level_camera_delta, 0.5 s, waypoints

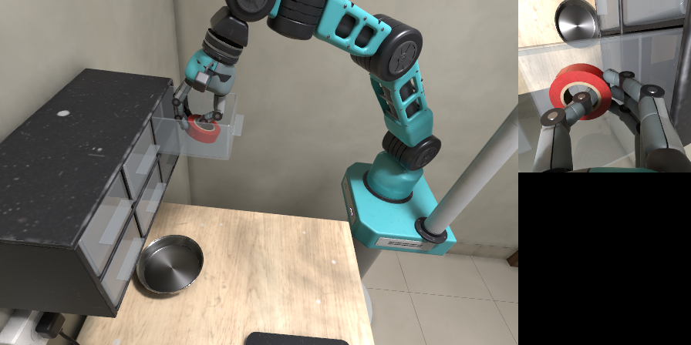R -91 304 450, -37 92 -11, -93 -36 10, 9, tips 0 -12 121, 19 6 123, 0 11 123, -19 7 123. Camera 679, 7 68 73, 100 -10 0

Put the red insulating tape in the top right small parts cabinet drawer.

R500517500500500497491t500507497i500497499m500492496r500496498
